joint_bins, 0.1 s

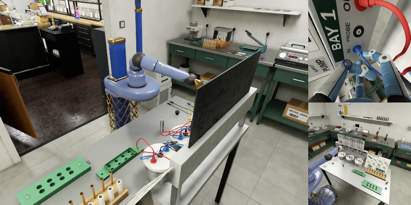R joints -134 -64 -111 86 -107 18 -97, 798 -6 214, 84 24 -48, -54 39 -75, 27, tips 0 28 102, 15 9 146, -16 9 147. Torso joints 579. Base. Camera 1104 -984 794, -56 65 -51, 75 66 2

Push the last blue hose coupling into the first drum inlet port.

139 134 135 144 130 132 137 47 128 128 128 128 128 128 128 128 128 128 128 128 128
